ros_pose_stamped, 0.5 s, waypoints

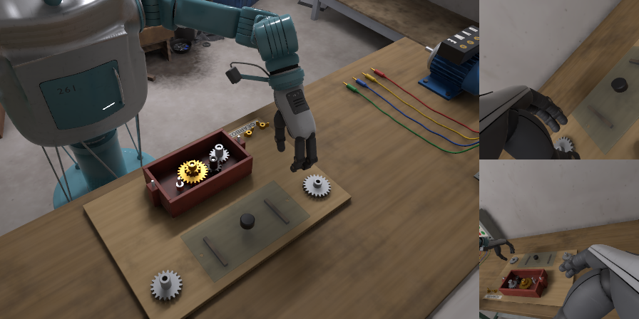R 436 -205 294, -12 82 -56, 98 0 -21, 96, tips 15 -12 123, 21 106 124, 4 106 125. L 715 245 108, 1 -1 -100, -100 6 -1, 40, tips 15 -19 124, 24 -74 126, 7 -74 126. Camera 1074 -132 655, -55 39 -74, 56 83 3
right_pose: {position: {x: 0.4360, y: -0.2047, z: 0.2939}, orientation: {x: -0.658, y: -0.589, z: -0.261, w: 0.391}}
right_gripper: {position: 0.0960}
right_thumb: {thumb_x: 0.0150, thumb_y: -0.0120, thumb_z: 0.1231}
right_index: {index_x: 0.0212, index_y: 0.1056, index_z: 0.1243}
right_middle: {middle_x: 0.0040, middle_y: 0.1063, middle_z: 0.1253}
left_pose: {position: {x: 0.7154, y: 0.2452, z: 0.1083}, orientation: {x: -0.685, y: 0.729, z: -0.005, w: 0.001}}
left_gripper: {position: 0.0397}
left_thumb: {thumb_x: 0.0152, thumb_y: -0.0193, thumb_z: 0.1242}
left_index: {index_x: 0.0241, index_y: -0.0742, index_z: 0.1257}
left_middle: {middle_x: 0.0066, middle_y: -0.0738, middle_z: 0.1256}

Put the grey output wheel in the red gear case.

right_pose: {position: {x: 0.4362, y: -0.2041, z: 0.2935}, orientation: {x: -0.658, y: -0.589, z: -0.261, w: 0.391}}
left_pose: {position: {x: 0.7556, y: 0.2968, z: 0.0852}, orientation: {x: -0.737, y: 0.676, z: 0.001, w: 0.000}}
left_gripper: {position: 0.0395}
left_thumb: {thumb_x: 0.0154, thumb_y: -0.0188, thumb_z: 0.1242}
left_index: {index_x: 0.0242, index_y: -0.0742, index_z: 0.1257}
left_middle: {middle_x: 0.0066, middle_y: -0.0740, middle_z: 0.1256}
